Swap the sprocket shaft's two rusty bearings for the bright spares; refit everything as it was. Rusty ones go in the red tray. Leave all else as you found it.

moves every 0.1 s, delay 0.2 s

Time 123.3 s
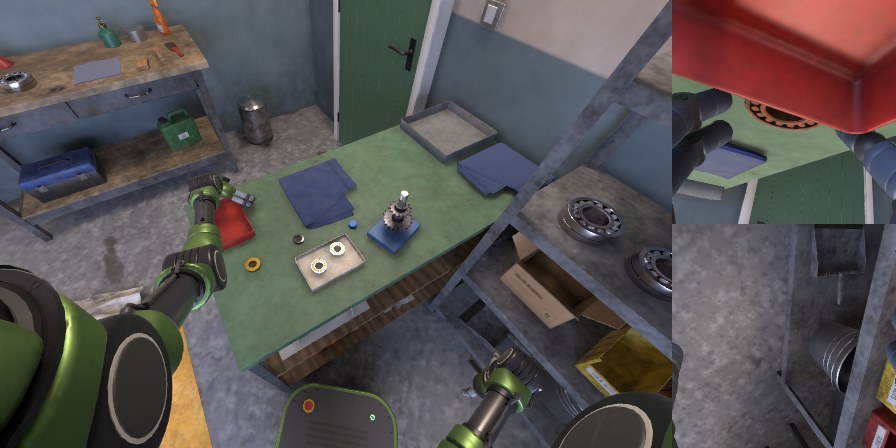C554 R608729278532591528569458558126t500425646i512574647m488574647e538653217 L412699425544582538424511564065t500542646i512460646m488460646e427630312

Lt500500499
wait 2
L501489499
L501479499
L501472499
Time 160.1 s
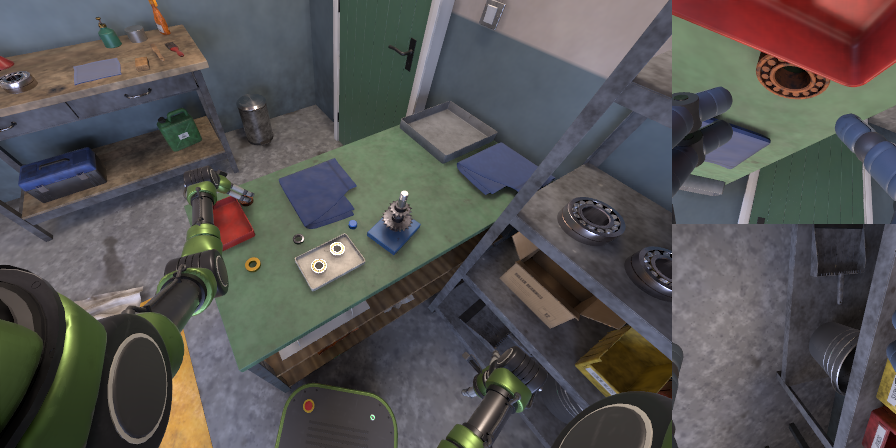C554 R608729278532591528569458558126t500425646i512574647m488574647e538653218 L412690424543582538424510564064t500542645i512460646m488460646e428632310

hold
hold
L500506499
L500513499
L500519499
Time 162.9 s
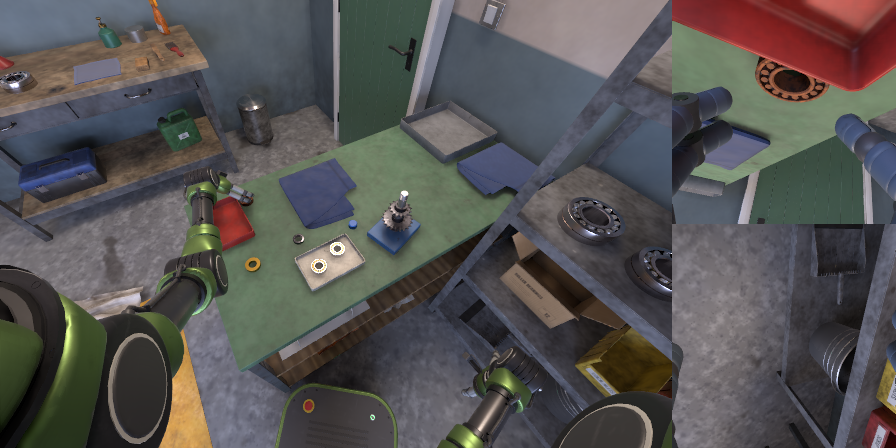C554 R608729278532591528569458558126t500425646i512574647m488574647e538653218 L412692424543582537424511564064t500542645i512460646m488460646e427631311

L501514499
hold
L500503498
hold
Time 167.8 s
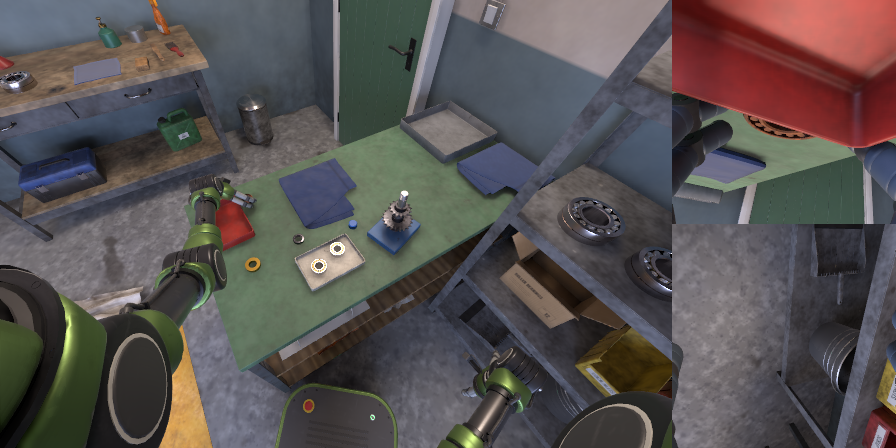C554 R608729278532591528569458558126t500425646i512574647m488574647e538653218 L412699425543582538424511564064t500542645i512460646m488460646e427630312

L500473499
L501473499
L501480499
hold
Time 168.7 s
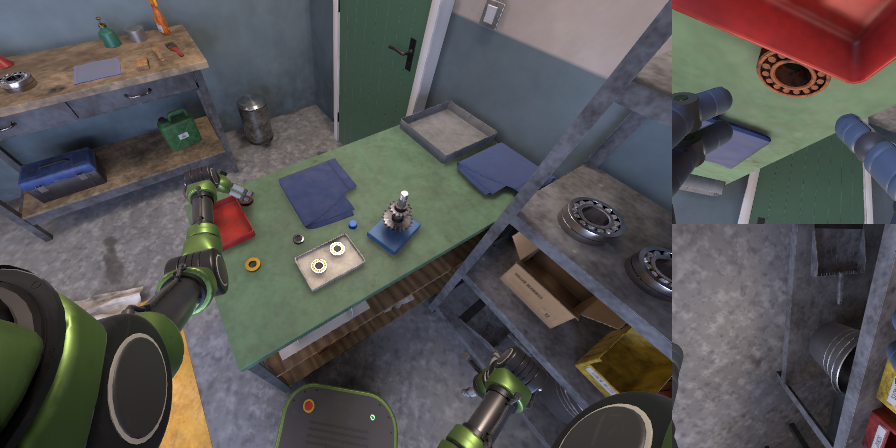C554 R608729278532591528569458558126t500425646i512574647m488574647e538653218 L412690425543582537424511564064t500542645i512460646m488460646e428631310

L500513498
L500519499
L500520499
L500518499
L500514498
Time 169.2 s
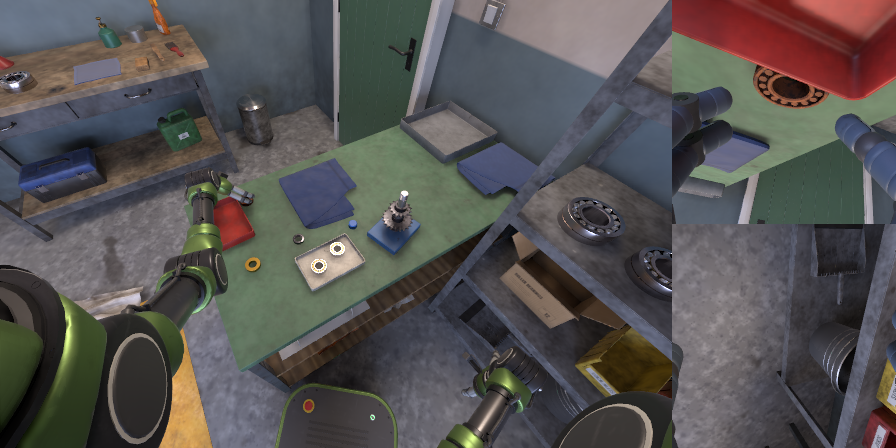C554 R608729278532591528569458558126t500425646i512574647m488574647e538653218 L412694425543582537424511564064t500542645i512460646m488460646e427630311

L501508498
hold
L501500499
hold
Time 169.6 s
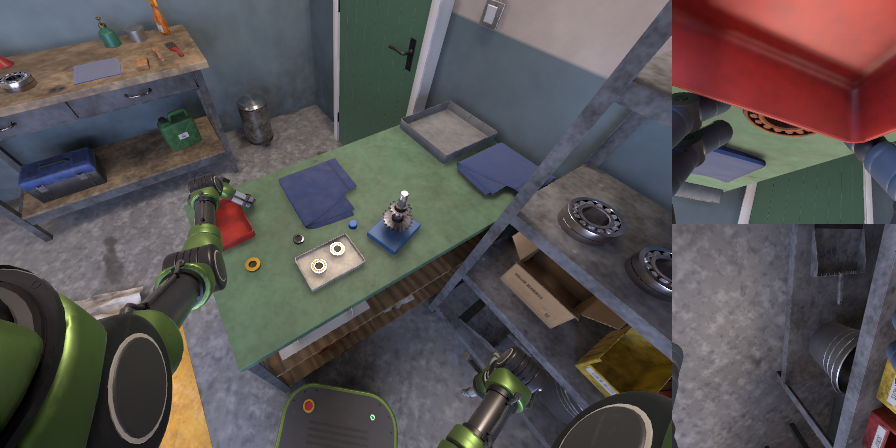C554 R608729278532591528569458558126t500425646i512574647m488574647e538653218 L412699424543582537424511564064t500542645i512460646m488460646e427630312

hold
L500490499
L500480499
L500473499
L501473499
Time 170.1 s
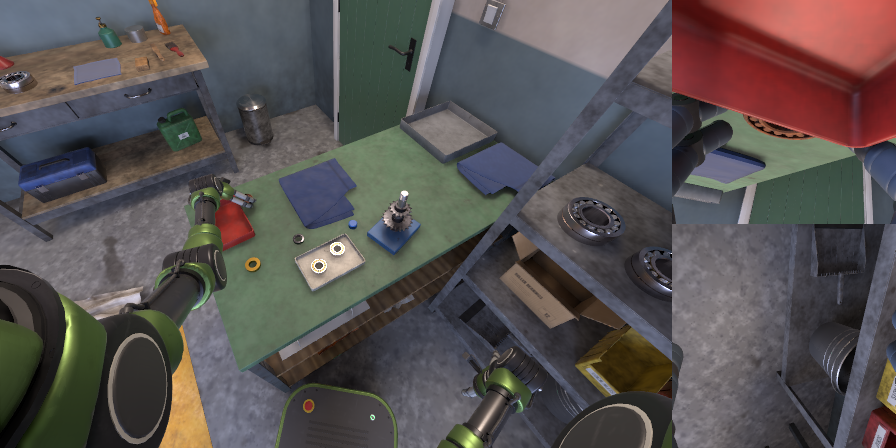C554 R608729278532591528569458558126t500425646i512574647m488574647e538653218 L412698425543582538424511564064t500542645i512460646m488460646e427630312

L501480499
hold
hold
L500498499
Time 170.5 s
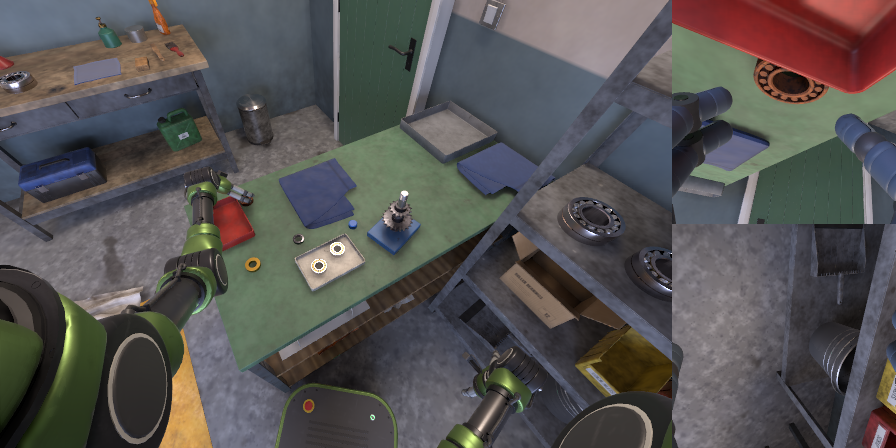C554 R608729278532591528569458558126t500425646i512574647m488574647e538653218 L412690425543582538424511564064t500542645i512460646m488460646e428631310

hold
hold
L500506498
L500513498
L500519499
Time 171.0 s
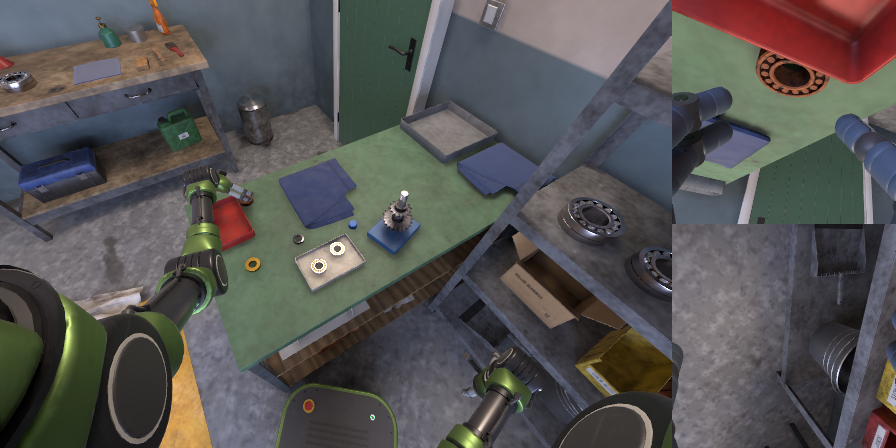C554 R608729278532591528569458558126t500425646i512574647m488574647e538653218 L412691424543582537424511564064t500542645i512460646m488460646e428631310

L501520499
L501518499
L501514498
L501508498
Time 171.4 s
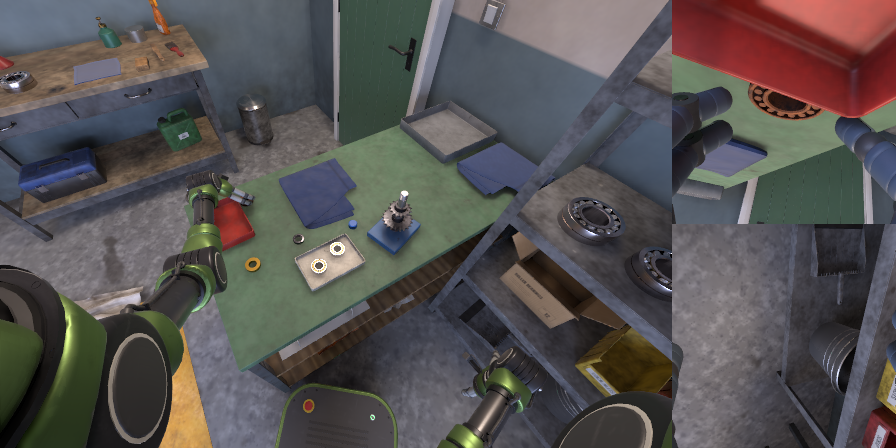C554 R608729278532591528569458558126t500425646i512574647m488574647e538653218 L412697424543582537424511564064t500542645i512460646m488460646e427630312

L500503499
hold
hold
hold
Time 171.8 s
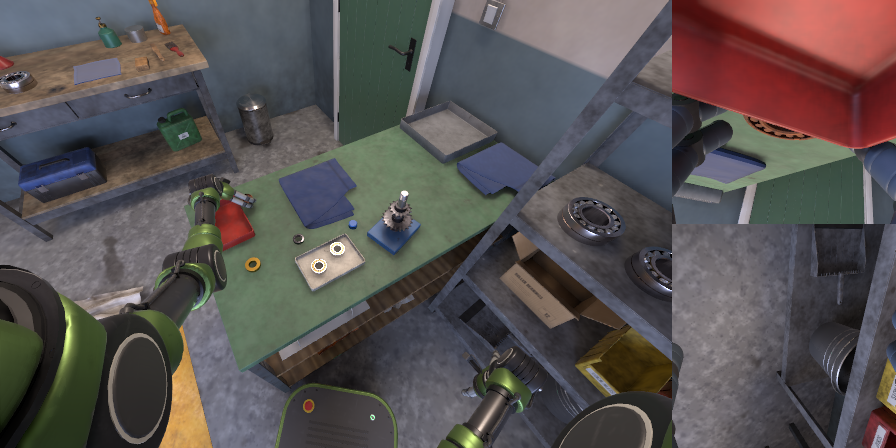C554 R608729278532591528569458558126t500425646i512574647m488574647e538653218 L412699424543582538424511564064t500542645i512460646m488460646e427630312

L501489499
L501480499
L501473499
L500473498
L500480499
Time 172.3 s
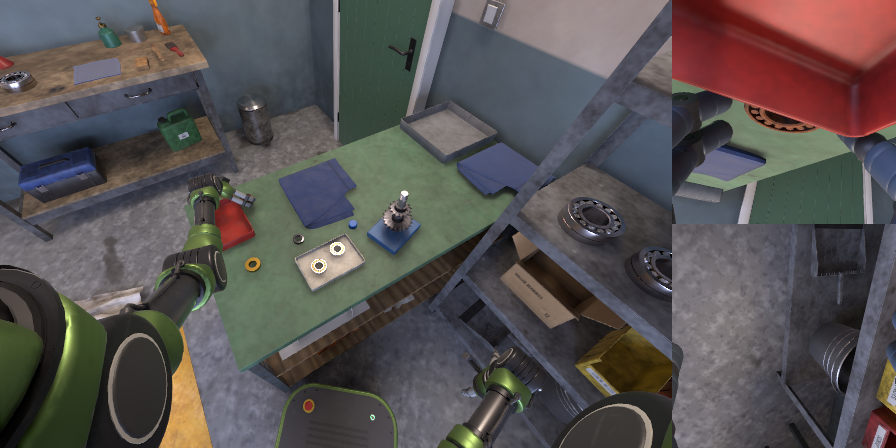C554 R608729278532591528569458558126t500425646i512574647m488574647e538653217 L412694424543582538424511564064t500542645i512460646m488460646e427631311

hold
hold
hold
hold
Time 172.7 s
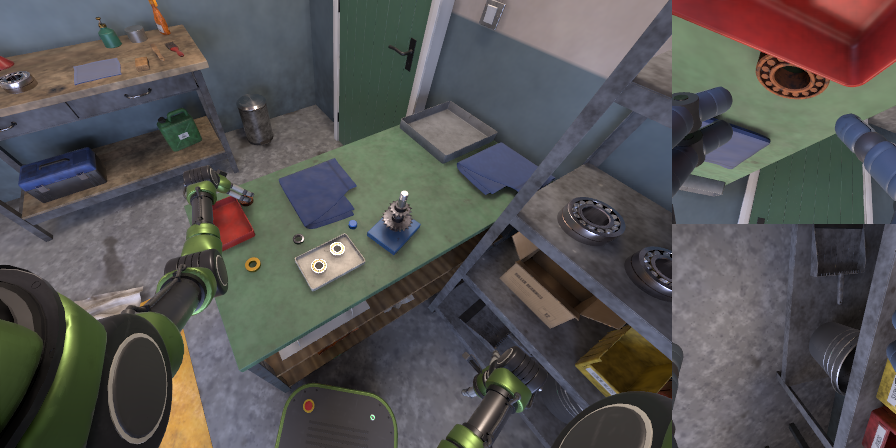C554 R608729278532591528569458558126t500425646i512574647m488574647e538653218 L412690425543582538424511564064t500542645i512460646m488460646e428632310

hold
L501506499
L501513499
L501519499
L501520499501500499500
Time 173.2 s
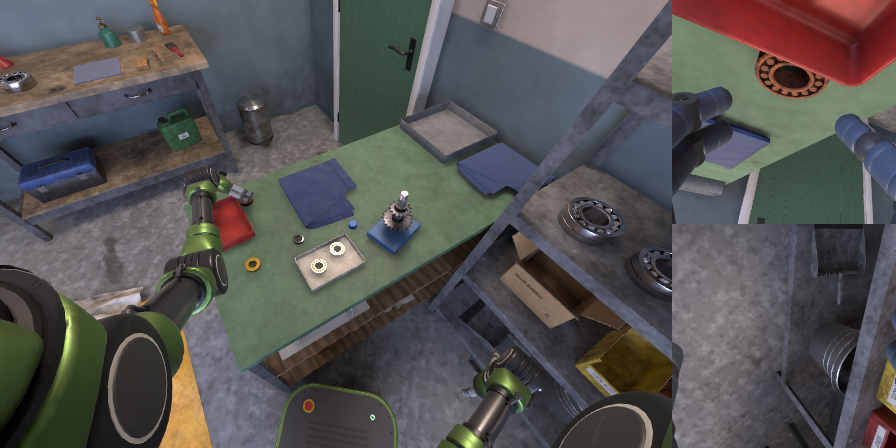C554 R608729278532591528569458558126t500425646i512574647m488574647e538653218 L412692425543582537424511564064t500542645i512460646m488460646e427631311

L501518499
L500514498
L500508498
hold
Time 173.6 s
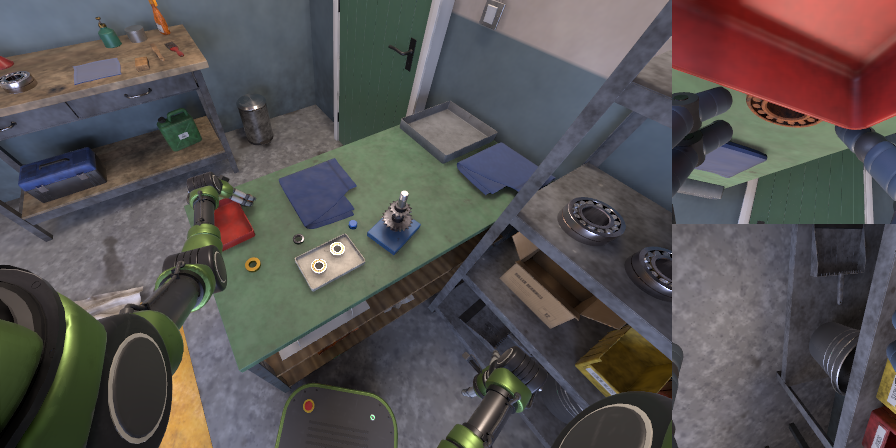C554 R608729278532591528569458558126t500425646i512574647m488574647e538653217 L412698425544581538424511564064t500542645i512460646m488460646e427630312

hold
hold
L501490499
L501480499
L500473499
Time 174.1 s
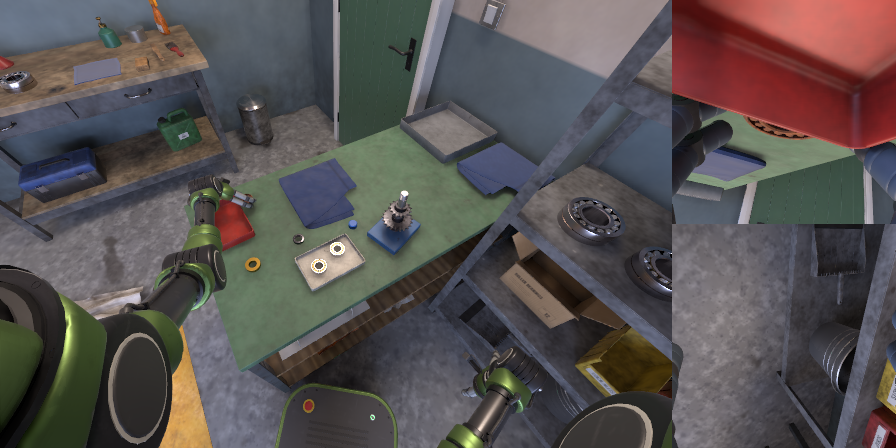C554 R608729278532591528569458558126t500425646i512574647m488574647e538653218 L412698424544581538424511564064t500542645i512460646m488460646e427630312

L500473499
L500480499
hold
hold
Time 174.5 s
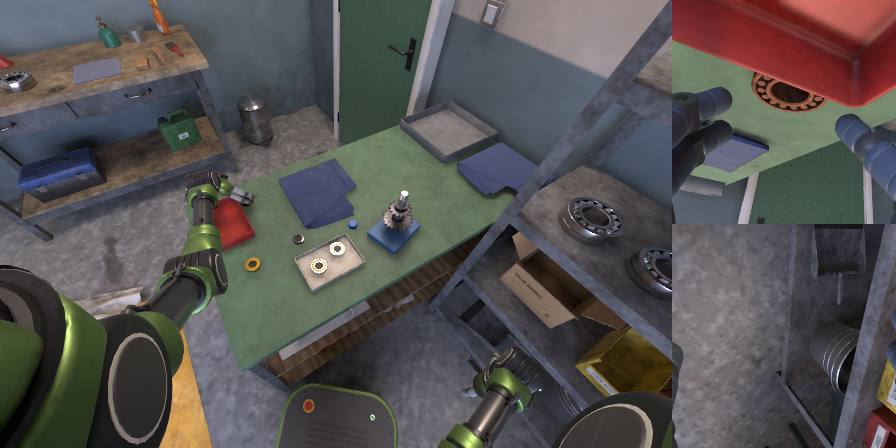C554 R608729278532591528569458558126t500425646i512574647m488574647e538653218 L412691425544581538424511564064t500542645i512460646m488460646e427632310

hold
hold
L501506499500500501500
L501513499
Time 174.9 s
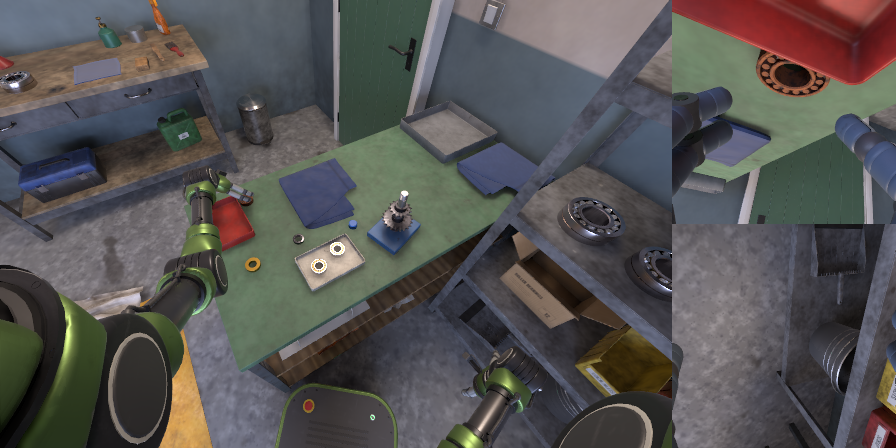C554 R608729278532591528569458558126t500425646i512574647m488574647e538653218 L412690425544581538424511564064t500542645i512460646m488460646e427632310

L501519499
L501520499
L501518499
L501514499
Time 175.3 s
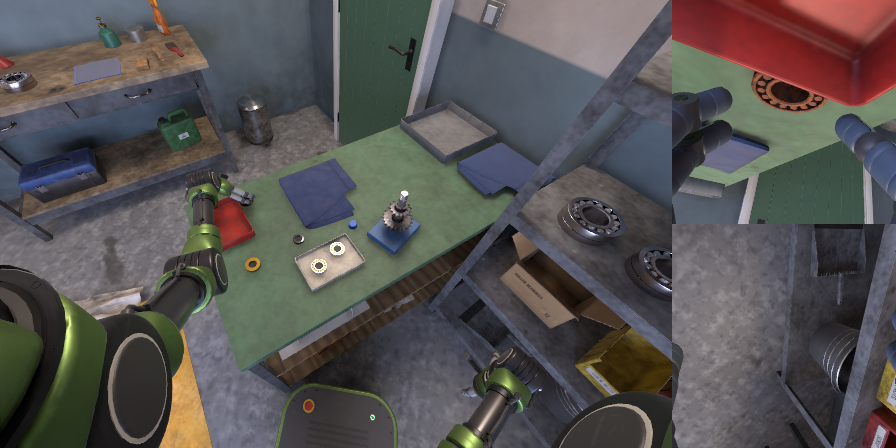C554 R608729278532591528569458558126t500425646i512574647m488574647e538653218 L412696425543582538424510564064t500542645i512460646m488460646e427631311

hold
L500503499
hold
hold
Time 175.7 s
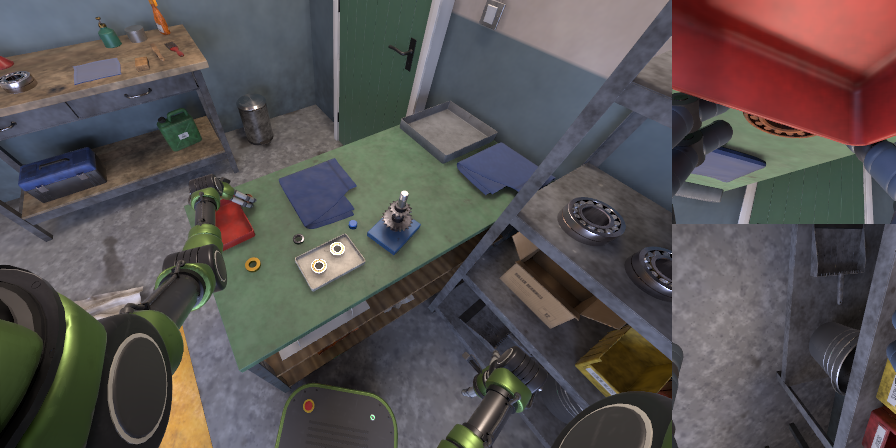C554 R608729278532591528569458558126t500425646i512574647m488574647e538653218 L412699425543582538424510564064t500542645i512460646m488460646e427630312

hold
L500490499
L501480499
L501473499
L501473498
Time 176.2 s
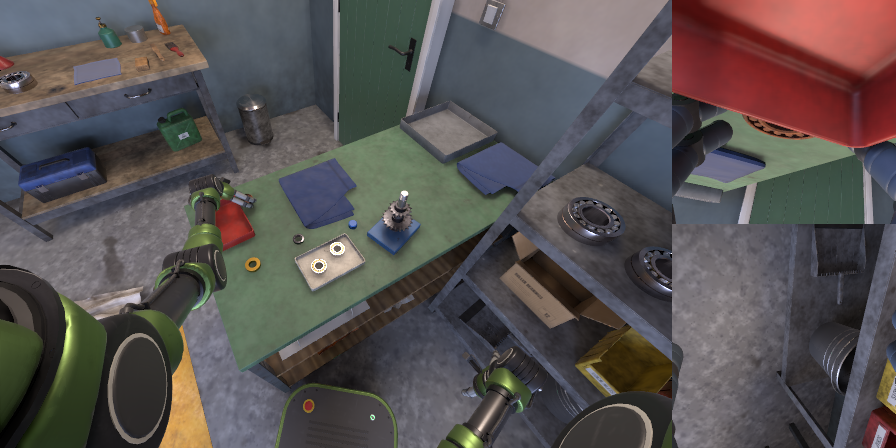C554 R608729278532591528569458558126t500425646i512574647m488574647e538653217 L412698425543582538424510564064t500542645i512460646m488460646e427630311

L501480498
L500488499
hold
hold
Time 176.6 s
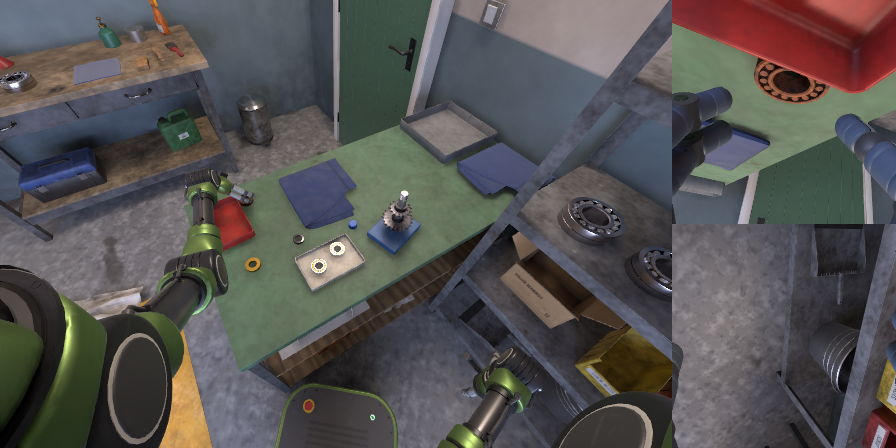C554 R608729278532591528569458558126t500425646i512574647m488574647e538653218 L412690425543582538424510564064t500542645i512460646m488460646e428632310

hold
hold
L500506499
L500513499
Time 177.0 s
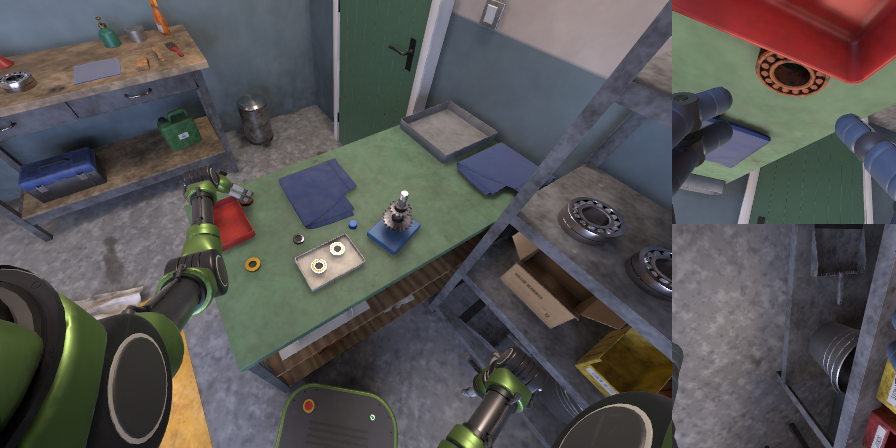C554 R608729278532591528569458558126t500425646i512574647m488574647e538653218 L412690425543582538424510564064t500542645i512460646m488460646e428632310

L500519499
L500521499
L500518499
L501514498
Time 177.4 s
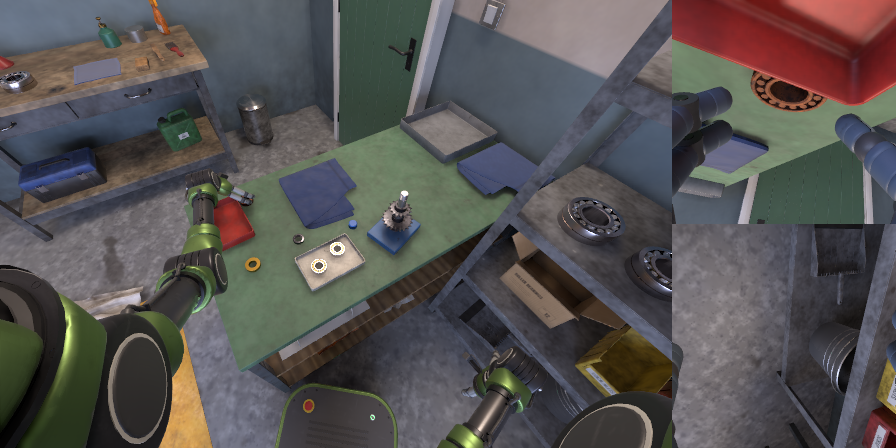C554 R608729278532591528569458558126t500425646i512574647m488574647e538653218 L412695425543582538424511564064t500542645i512460646m488460646e427631311

L501508498
hold
hold
hold
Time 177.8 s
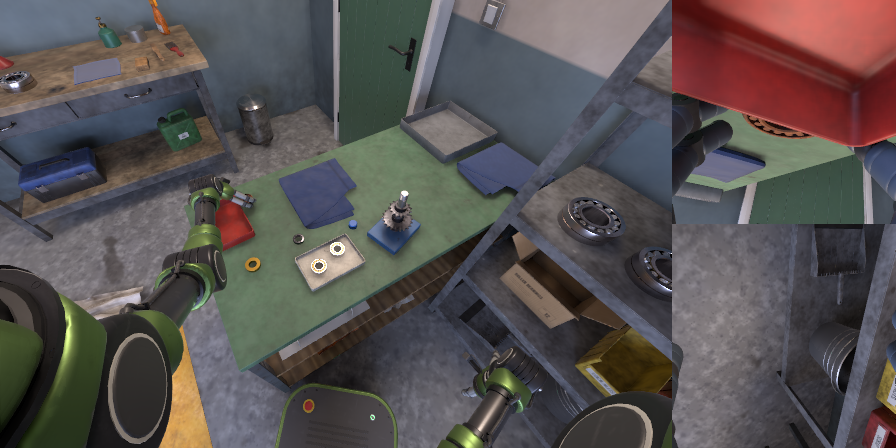C554 R608729278532591528569458558126t500425646i512574647m488574647e538653218 L412699425543582538424510564064t500542645i512460646m488460646e427630312

L500490499499500500500
L500480499
L500473499
L501473499
L501480499
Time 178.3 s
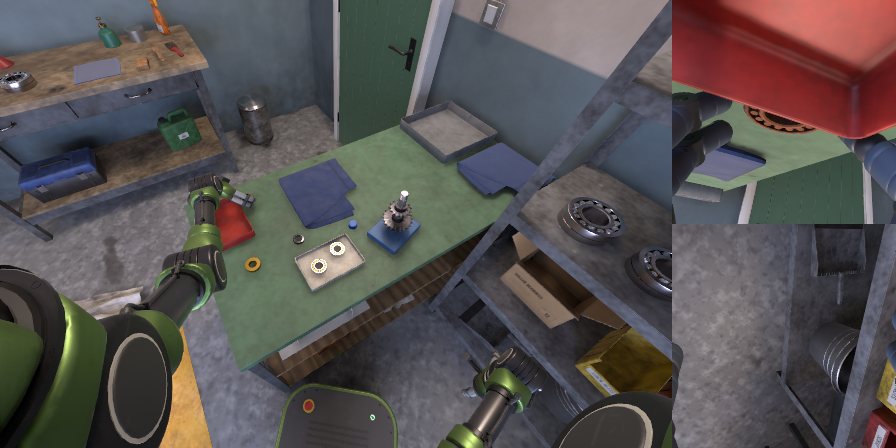C554 R608729278532591528569458558126t500425646i512574647m488574647e538653217 L412696425543582537424511564064t500542645i512460646m488460646e427631311

L501488499
hold
hold
hold
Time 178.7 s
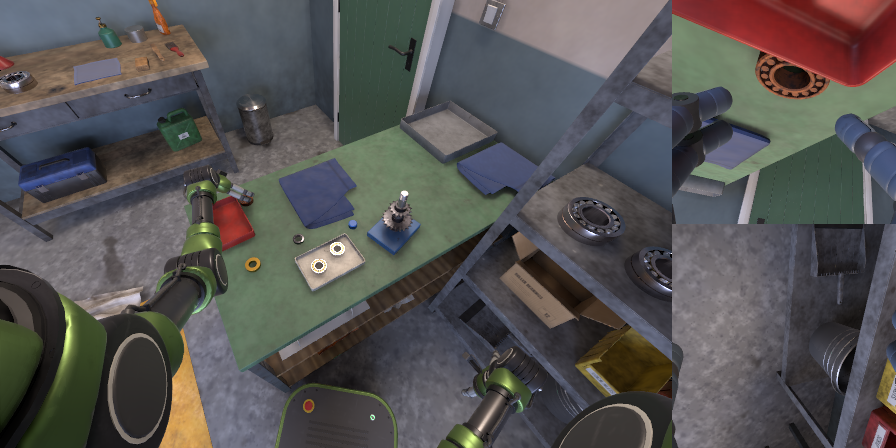C554 R608729278532591528569458558126t500425646i512574647m488574647e538653218 L412690425543582537424511564064t500542645i512460646m488460646e428631311

L500506499
L500513499501500500500
L500519499
L501520499
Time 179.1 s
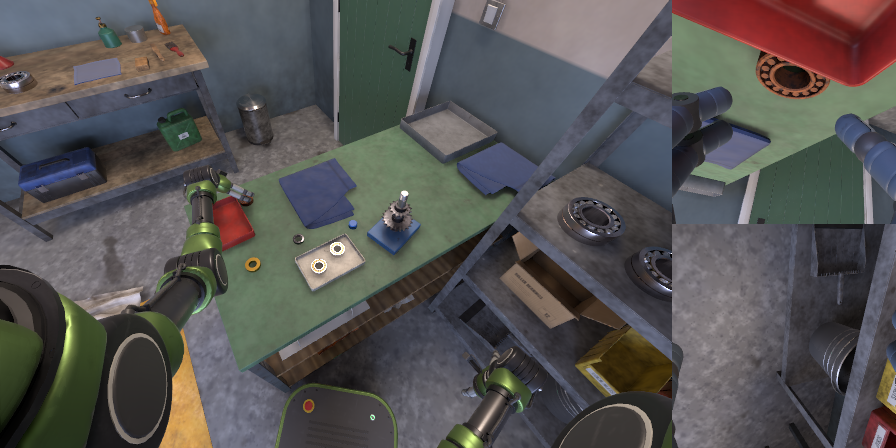C554 R608729278532591528569458558126t500425646i512574647m488574647e538653218 L412691425543582537424511564064t500542645i512460646m488460646e427631311

L501518499
L501514498
hold
L500503498
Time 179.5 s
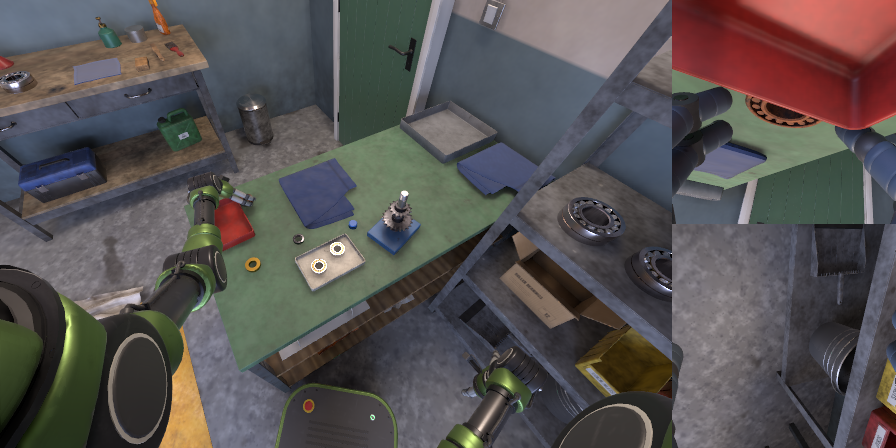C554 R608729278532591528569458558126t500425646i512574647m488574647e538653217 L412698425543582538424511564064t500542645i512460646m488460646e427630312

hold
hold
hold
L501490499
L501480499
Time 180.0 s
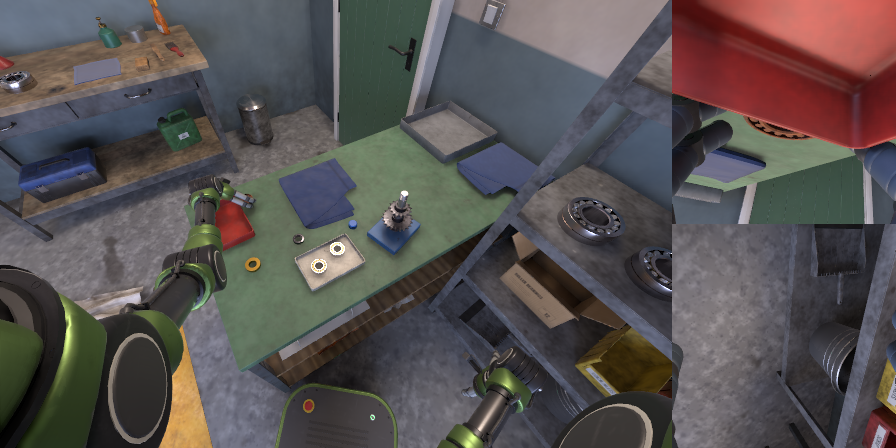C554 R608729278532591528569458558126t500425646i512574647m488574647e538653218 L412699424543582538424510564064t500542645i512460646m488460646e427630312

L501473499
L501473499
L500480499
hold
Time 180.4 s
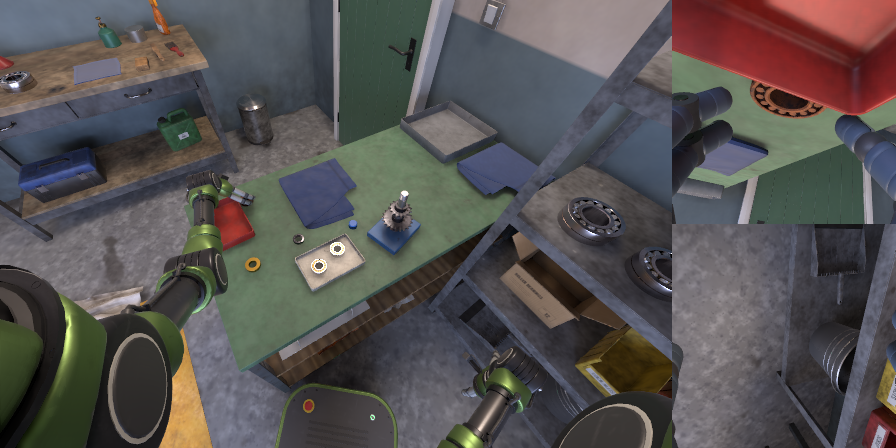C554 R608729278532591528569458558126t500425646i512574647m488574647e538653218 L412691424543582538424510564064t500542645i512460646m488460646e428632310

hold
hold
hold
L501505499
L501513499
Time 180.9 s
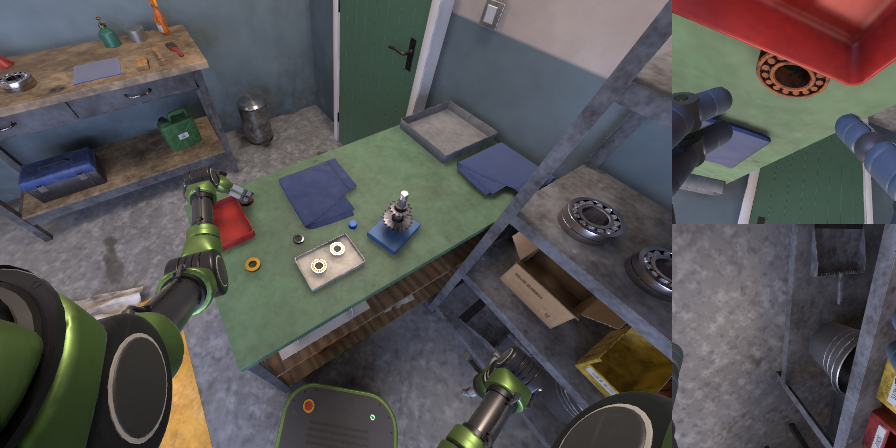C554 R608729278532591528569458558126t500425646i512574647m488574647e538653218 L412690424543582538424511564064t500542645i512460646m488460646e428632310

L501519499
L501520500
L500517500
L500513499
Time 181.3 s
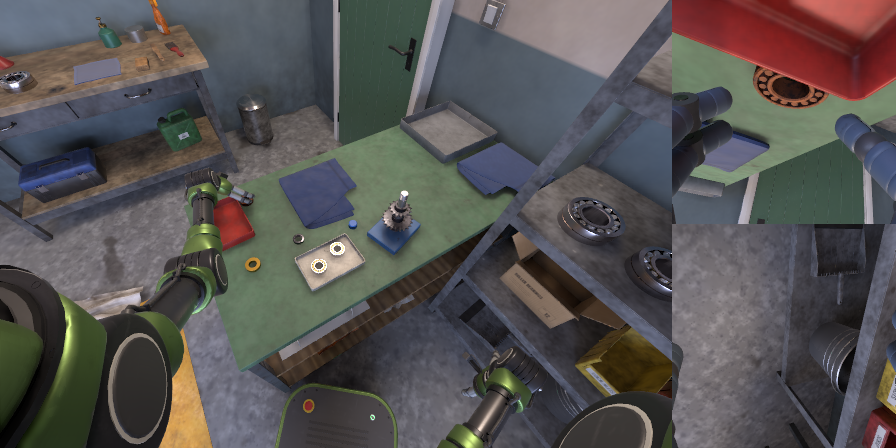C554 R608729278532591528569458558126t500425646i512574647m488574647e538653218 L412695425543582538424511564064t500542645i512460646m488460646e427631311

L500508498
hold
hold
hold
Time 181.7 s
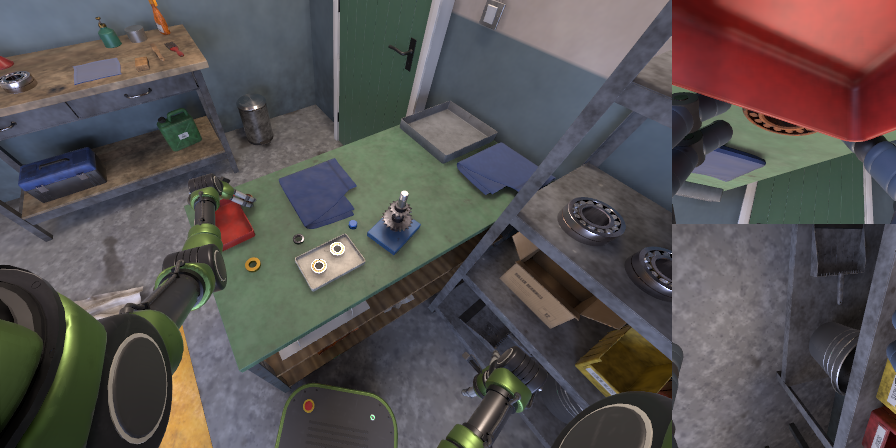C554 R608729278532591528569458558126t500425646i512574647m488574647e538653218 L412699425543582538424511564064t500542645i512460646m488460646e427630312

L501490499
L501480499
L501473499
L501474499
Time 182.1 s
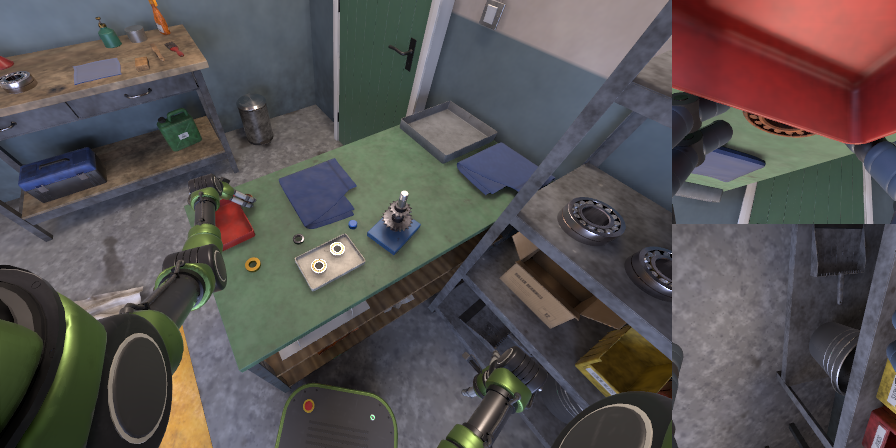C554 R608729278532591528569458558126t500425646i512574647m488574647e538653217 L412695425543582538424510564064t500542645i512460646m488460646e427630311

L501481499
hold
hold
L500498499
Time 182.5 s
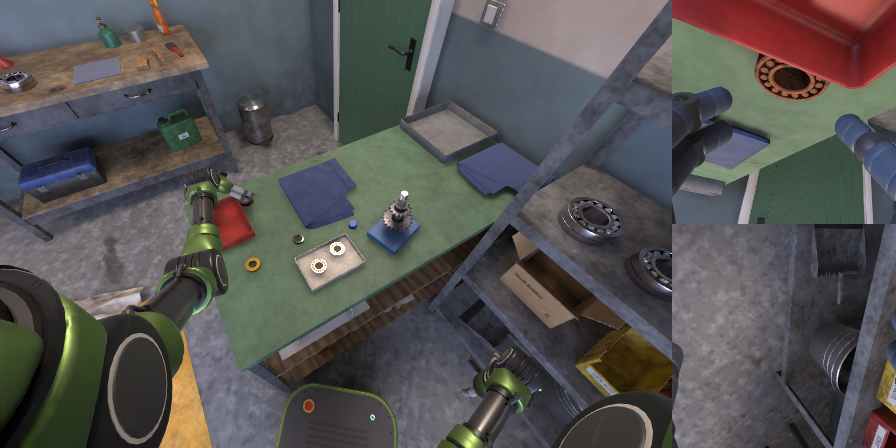C554 R608729278532591528569458558126t500425646i512574647m488574647e538653218 L412690425543582538424511564064t500542645i512460646m488460646e428632310

L500498499
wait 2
L500506499
L500513499
L500519499
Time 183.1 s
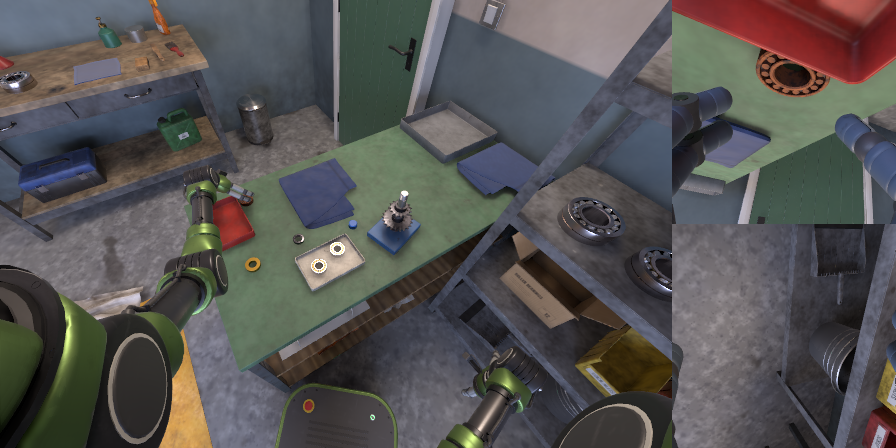C554 R608729278532591528569458558126t500425646i512574647m488574647e538653218 L412690425543582538424511564064t500542645i512460646m488460646e428632310

L501520499
L501517499
L501513498
L501508498
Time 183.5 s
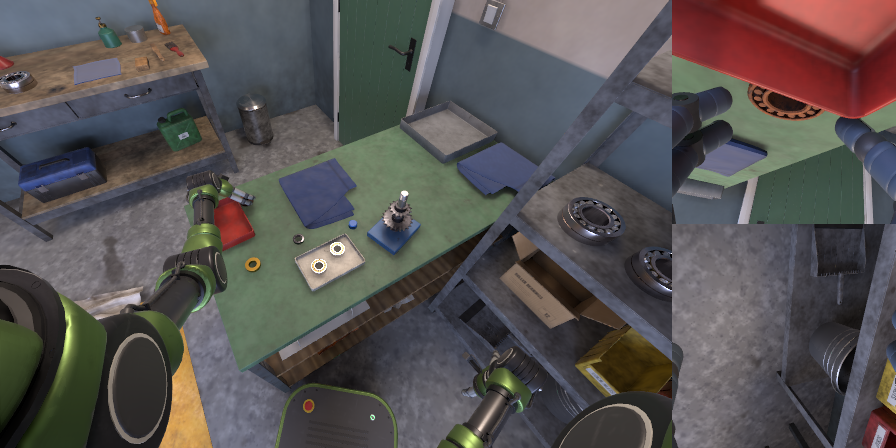C554 R608729278532591528569458558126t500425646i512574647m488574647e538653218 L412697425543582538424511564064t500542645i512460646m488460646e427630312

hold
hold
L500499499
hold
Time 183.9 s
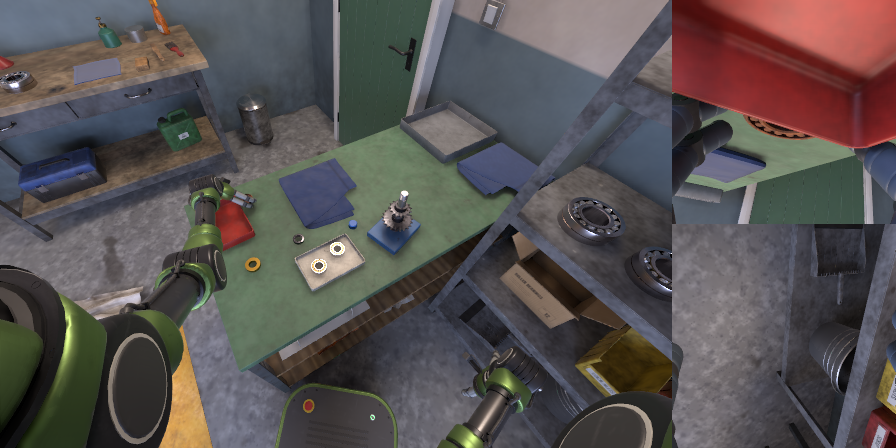C554 R608729278532591528569458558126t500425646i512574647m488574647e538653218 L412699425543582538424510564064t500542645i512460646m488460646e427630312

hold
L500490499
L500480499
L500473499
L501473498
L501480499
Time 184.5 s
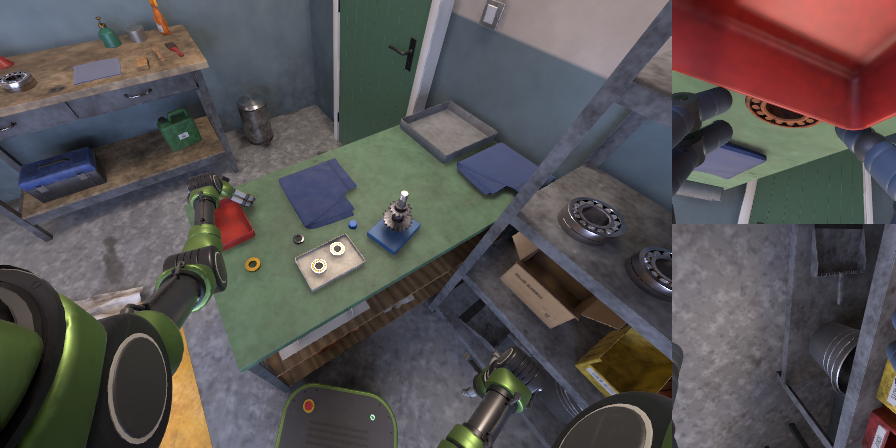C554 R608729278532591528569458558126t500425646i512574647m488574647e538653217 L412694425543582538424510564064t500542645i512460646m488460646e427631311

hold
hold
hold
hold
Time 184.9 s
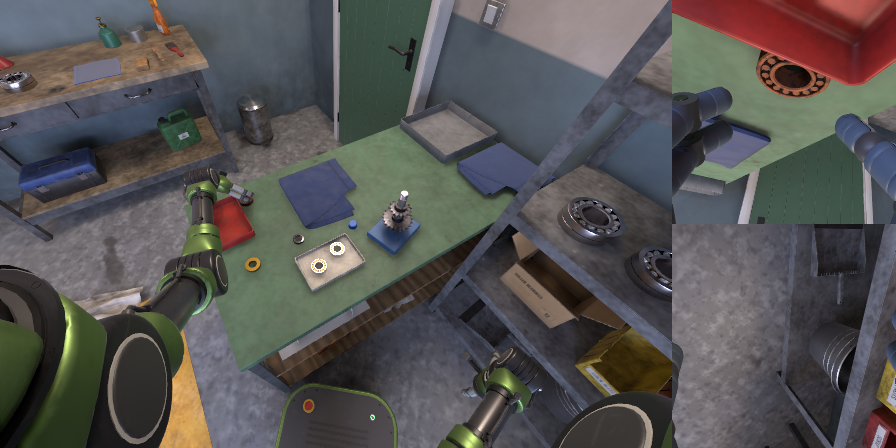C554 R608729278532591528569458558126t500425646i512574647m488574647e538653218 L412690425543582538424511564064t500542645i512460646m488460646e428632310

hold
L500506499
L500513499
L500519499
L501520498
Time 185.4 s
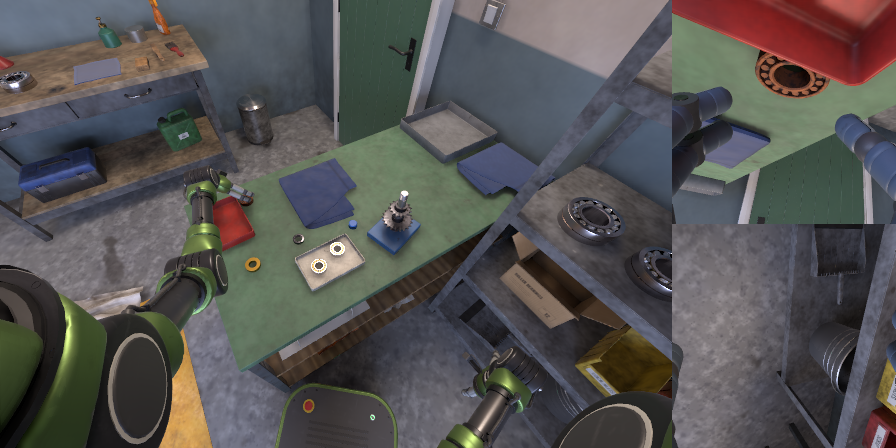C554 R608729278532591528569458558126t500425646i512574647m488574647e538653218 L412692425543582538424511564064t500542645i512460646m488460646e427631311

L501518498
L501514498
hold
L500503499
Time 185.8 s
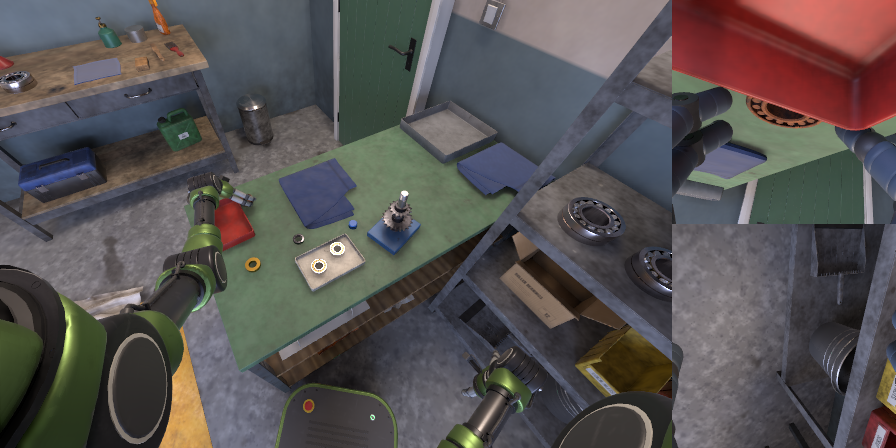C554 R608729278532591528569458558126t500425646i512574647m488574647e538653218 L412698424543582538424511564064t500542645i512460646m488460646e427630312

hold
hold
hold
L500490499
L501480499
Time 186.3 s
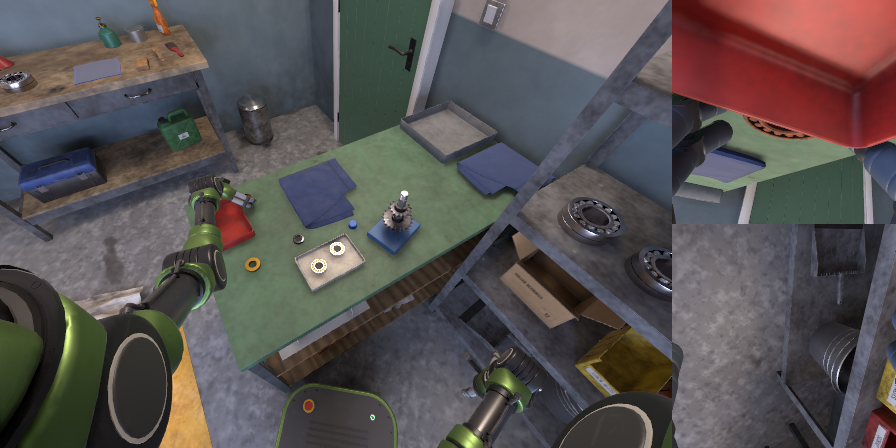C554 R608729278532591528569458558126t500425646i512574647m488574647e538653218 L412699425543582538424510564064t500542645i512460646m488460646e427630312

L501473499
L501473499
L501480499
hold
